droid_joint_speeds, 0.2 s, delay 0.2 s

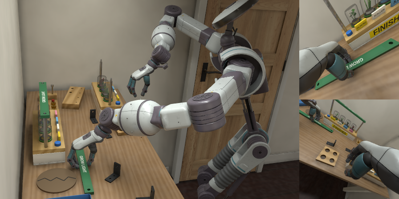R joints 133 39 -117 136 52 -61 88, 547 -7 1034, 0 0 -100, 92 38 0, 25, tips 21 35 153, 34 81 155, 9 81 154. L joints 114 74 -115 104 45 -52 77, 701 513 880, 0 0 -100, -90 -43 0, 32, tips 21 -33 153, 33 -85 154, 9 -85 154. Torso joints 482. Base. Camera 326 1684 1732, 8 -92 -39, -99 -13 9

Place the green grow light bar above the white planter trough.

[0.00, 0.00, 0.00, 0.01, 0.00, 0.00, 0.00, 0.79, 0.000, 0.000, 0.000, 0.000, 0.000, 0.000, 0.000, 0.000, 0.000, 0.06, 0.04, 0.05, 0.05, 0.07, -0.07, -0.09, 0.86, 0.002, -0.007, -0.003, 0.000, 0.000, 0.000, 0.001, 0.007, 0.000, 0.000, 0.000, 0.000, 0.00]
